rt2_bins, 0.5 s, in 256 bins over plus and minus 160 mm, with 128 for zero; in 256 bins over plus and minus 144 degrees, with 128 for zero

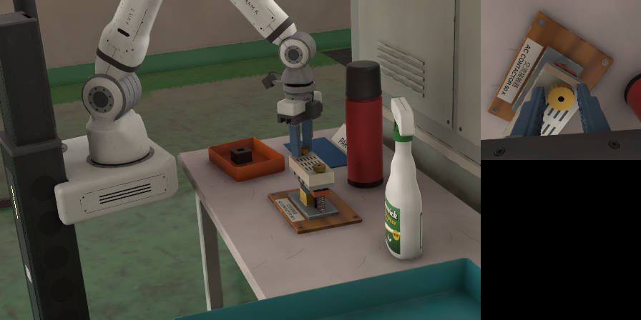R 383 -322 928, -1 0 -100, 91 42 -1, 33. Camera -471 -1783 1553, 40 84 -36, 89 -46 -8

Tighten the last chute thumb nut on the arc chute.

0 128 128 128 128 128 181 178
